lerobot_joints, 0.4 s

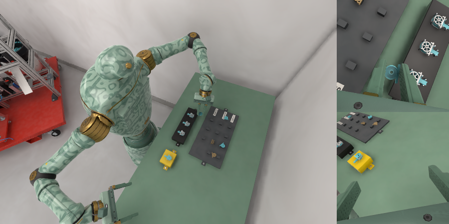R joints -51 55 73 123 144 -77 154, 350 -424 171, 58 60 -55, 69 -72 -5, 110. L joints 109 53 -109 113 -88 58 -43, 475 145 88, 6 -51 -86, -98 -19 4, 22. Torso joints 275. Base. Camera 565 -361 916, -29 45 -85, 91 42 -8
{"right_j1.pos": -51.2, "right_j2.pos": 54.5, "right_j3.pos": 72.6, "right_j4.pos": 122.7, "right_j5.pos": 143.7, "right_j6.pos": -77.1, "right_j7.pos": 153.7, "right_grip.pos": 100, "left_j1.pos": 109.5, "left_j2.pos": 53.5, "left_j3.pos": -108.9, "left_j4.pos": 112.9, "left_j5.pos": -88.4, "left_j6.pos": 58.1, "left_j7.pos": -42.9, "left_grip.pos": 20, "t1.pos": 275.3, "forward.pos": 0.0, "left.pos": 0.0, "turn_left.pos": 0.0}

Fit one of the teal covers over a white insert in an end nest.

{"right_j1.pos": -51.2, "right_j2.pos": 54.6, "right_j3.pos": 72.6, "right_j4.pos": 122.7, "right_j5.pos": 143.6, "right_j6.pos": -77.1, "right_j7.pos": 153.8, "right_grip.pos": 100, "left_j1.pos": 102.4, "left_j2.pos": 63.8, "left_j3.pos": -105.6, "left_j4.pos": 116.4, "left_j5.pos": -76.7, "left_j6.pos": 58.2, "left_j7.pos": -72.4, "left_grip.pos": 0, "t1.pos": 275.4, "forward.pos": 0.0, "left.pos": 0.1, "turn_left.pos": 0.0}
